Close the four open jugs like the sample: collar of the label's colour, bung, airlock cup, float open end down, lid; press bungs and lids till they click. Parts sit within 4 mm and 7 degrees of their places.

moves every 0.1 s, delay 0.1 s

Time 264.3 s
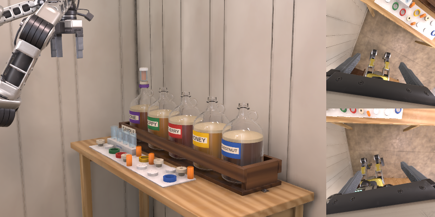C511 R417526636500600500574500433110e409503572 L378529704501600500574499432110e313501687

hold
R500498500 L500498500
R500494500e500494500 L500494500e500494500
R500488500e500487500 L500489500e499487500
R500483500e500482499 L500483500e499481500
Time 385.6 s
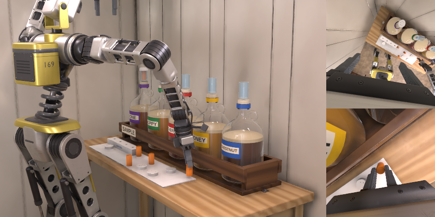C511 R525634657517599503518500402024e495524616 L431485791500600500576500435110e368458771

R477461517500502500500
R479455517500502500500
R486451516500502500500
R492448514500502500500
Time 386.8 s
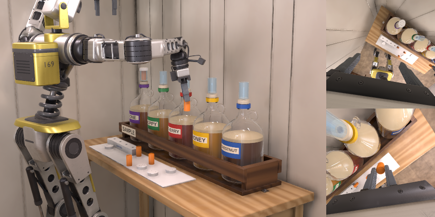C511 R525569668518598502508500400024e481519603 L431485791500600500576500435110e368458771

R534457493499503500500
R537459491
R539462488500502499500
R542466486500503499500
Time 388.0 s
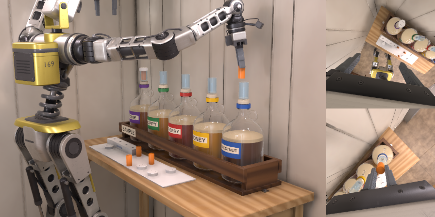C511 R575539649516599500498501400024e503516630 L431485791500600500576500435110e368458771

hold
hold
hold
R500506499
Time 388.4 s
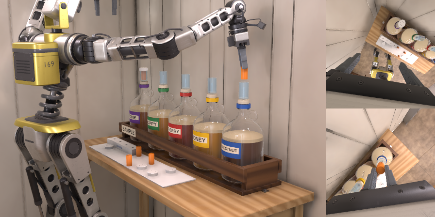C511 R576539648517599500498500400024e504516631 L431485791500600500576500435110e368458771

R500511499
R500515499
R500518500
R499518500
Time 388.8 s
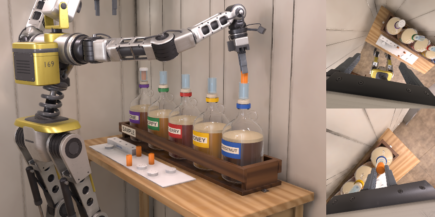C511 R576544648517599499498500400024e503518629 L431485791500600500576500435110e368458771

R500516500
R500512500
R500508500
hold
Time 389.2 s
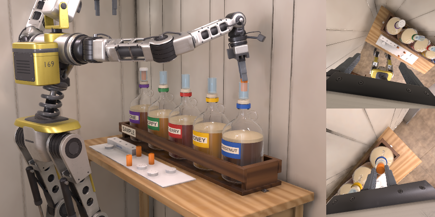C511 R576551648517599500498500400024e502519627 L431485791500600500576500435110e368458771

R500501500500500500516
hold
hold
hold
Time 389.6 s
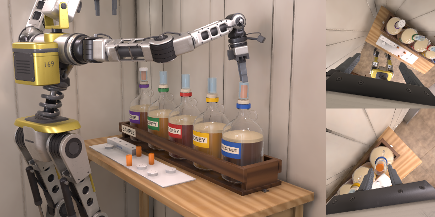C511 R576551648517599500498500400040e502519626 L431485791500600500576500435110e368458771

hold
hold
R500496500
R500492501
R500494507500500504500
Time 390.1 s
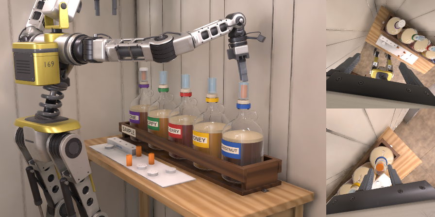C511 R576550648517599500498500400040e502519627 L431485791500600500576500435110e368458771

R500499513500500509500
R501501516500500512500e515489536
R501502515500500511500e513489536
R500506509500500506500e507495520
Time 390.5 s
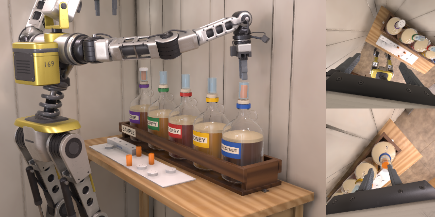C511 R576549653503600500498500400040e506517637 L431485791500600500576500435110e368458771

R499513503e502504502
R500514500
R500511500
R500506500
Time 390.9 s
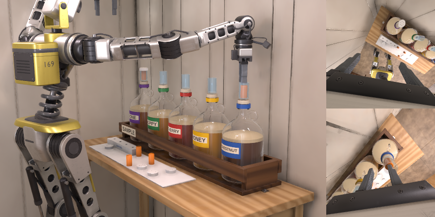C511 R576554655500600500498500400040e508517641 L431485791500600500576500435110e368458771

hold
R499502499
R499502498
R499502498
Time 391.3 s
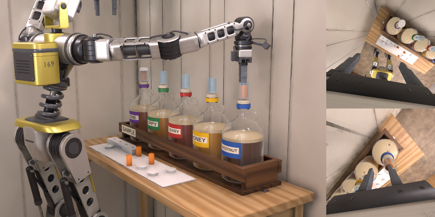C511 R576555655501600500498500400039e508518640 L431485791500600500576500435110e368458771

R499502497
hold
hold
R500498499
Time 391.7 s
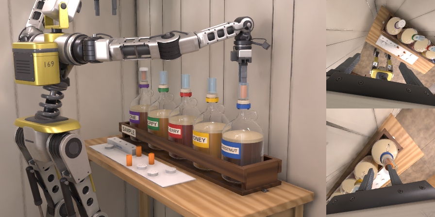C511 R576555654501600500498500400039e507518639 L431485791500600500576500435110e368458771

R500494499
R500488500
R500484500
R500489501
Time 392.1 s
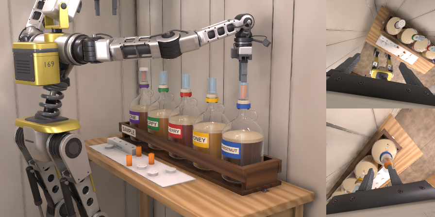C511 R576550654500600500498500400040e508516641 L431485791500600500576500435110e368458771

hold
R500500500
hold
R499499501
R494495506500499500500
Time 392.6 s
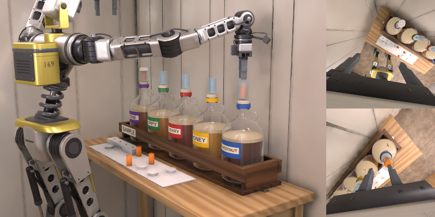C511 R576549654500600500498500400040e508516641 L431485791500600500576500435110e368458771

R487491513500497500500
R478487521500496500500
R471486528500496501500
R465489531500496501500
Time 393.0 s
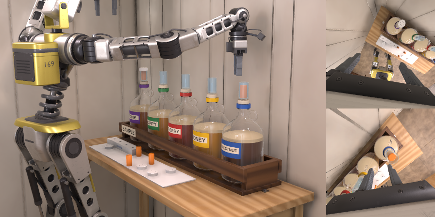C511 R570545660500600500501500400040e507517637 L431485791500600500576500435110e368458771

R461495533500496500500e493500485
R459501533500495500500
R458505532501495501500
R458511531501494502500
